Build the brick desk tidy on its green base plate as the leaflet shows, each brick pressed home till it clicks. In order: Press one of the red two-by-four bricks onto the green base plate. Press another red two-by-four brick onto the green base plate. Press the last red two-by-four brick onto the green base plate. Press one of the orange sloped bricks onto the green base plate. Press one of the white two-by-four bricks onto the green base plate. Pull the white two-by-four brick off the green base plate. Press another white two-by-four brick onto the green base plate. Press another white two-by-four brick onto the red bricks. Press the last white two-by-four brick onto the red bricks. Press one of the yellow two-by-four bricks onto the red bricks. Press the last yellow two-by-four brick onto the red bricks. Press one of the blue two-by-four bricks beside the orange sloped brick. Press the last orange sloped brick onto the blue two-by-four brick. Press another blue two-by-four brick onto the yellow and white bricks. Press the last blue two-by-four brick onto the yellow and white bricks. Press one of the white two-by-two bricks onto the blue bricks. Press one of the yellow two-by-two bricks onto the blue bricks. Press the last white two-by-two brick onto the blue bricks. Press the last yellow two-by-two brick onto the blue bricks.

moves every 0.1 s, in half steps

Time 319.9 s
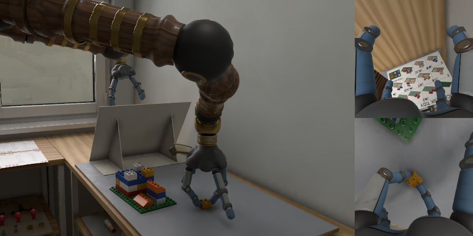C510 R525605503500600500591500541030t500475679i643500661m500525679r358500661e510494407 L441551690520597485560499580195t500610679i610500679m500390679r390500679e438487596

R494478502t500501500m500499500
R487460505t500509495i501500499m500485492r498500498
R465442515500498500500t500518489i498500502m500472482r502500502e508472510
R441434525500496500500t500522486i494500505m500468478r506500505e510468516
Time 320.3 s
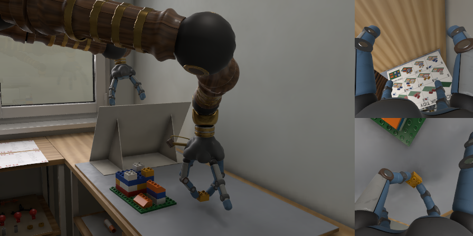C510 R521597504500600500591500542026t500477678i641500662m500523678r359500662e510489407 L441551690520597485560500580195t500610679i610500679m500390679r390500679e438487596

R421436534500494500500t500522486i492500506m500467478r508500506e511472526
R410446538500494500500t500524485i492500506m500465476r508500506e512480534
R403458545500494500500i493500505r506500504e513488548
R402466546499492503500i493500504m500464475r506500504
